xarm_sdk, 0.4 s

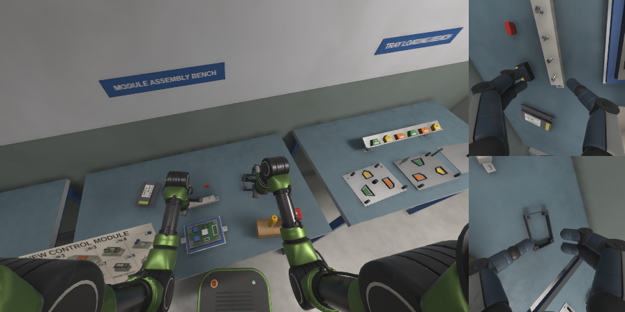R 521 -102 190, 58 16 -80, 81 -16 56, 38, tips 0 -28 129, 12 27 131, -12 27 131. L 467 214 87, 36 3 -93, -93 9 -36, 62, tips 0 41 146, 12 -39 147, -12 -39 147. Base. Camera 105 -1 968, 58 -1 -82, -2 -100 0
right.set_servo_cartesian([520.9, -101.7, 190.3, 145.0, -12.6, 87.9])
right.set_gripper_position(255)
right.move_thumb(0.0, -27.9, 129.5)
right.move_index(11.5, 27.0, 130.9)
right.move_middle(-11.5, 27.2, 130.9)
left.set_servo_cartesian([466.7, 214.1, 86.5, -159.0, 3.3, -94.4])
left.set_gripper_position(421)
left.move_thumb(0.0, 40.6, 145.7)
left.move_index(11.5, -38.9, 146.8)
left.move_middle(-11.5, -38.9, 146.8)
base.move(0.0, 0.0, 0.0)

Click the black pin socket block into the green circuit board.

right.set_servo_cartesian([520.8, -101.7, 190.3, 145.0, -12.6, 87.9])
right.set_gripper_position(253)
right.move_index(11.5, 26.9, 131.0)
right.move_middle(-11.5, 27.1, 131.0)
left.set_servo_cartesian([513.8, 229.4, 85.6, -168.0, 11.5, -128.6])
left.set_gripper_position(426)
left.move_thumb(0.0, 41.0, 145.6)
left.move_index(11.5, -39.1, 146.7)
left.move_middle(-11.5, -39.9, 146.7)
base.move(0.1, 0.0, 0.0)
